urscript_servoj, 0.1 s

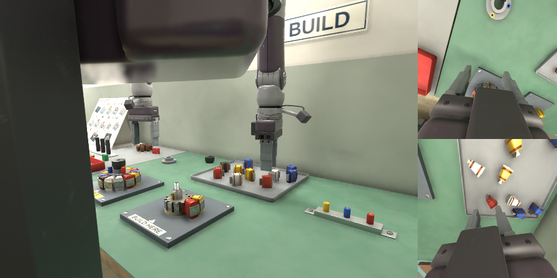R joints 17 46 37 87 3 9 -88, 399 -293 76, 0 1 -100, 92 -38 0, 37. L joints -10 65 20 55 0 41 -9, 562 105 111, 0 0 -100, -32 -95 0, 71. Torso joints 847. Base. Camera -258 -197 259, 98 10 -17, 9 -100 -2
servoj([0.3046, 0.8073, 0.6541, 1.5248, 0.0553, 0.1574, -1.5365]) # right
rq_move(155) # right
servoj([-0.1660, 1.1292, 0.3504, 0.9516, -0.0047, 0.7125, -0.1558]) # left
rq_move(62) # left
set_torso([0.847])
set_base([0.000, 0.000, 0.0000])

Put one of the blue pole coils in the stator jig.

servoj([0.3658, 0.9265, 0.5499, 1.3617, 0.0034, 0.3029, -1.3376]) # right
servoj([-0.1662, 1.1317, 0.3488, 0.9492, -0.0053, 0.7151, -0.1551]) # left
set_base([0.000, 0.000, 0.0003])
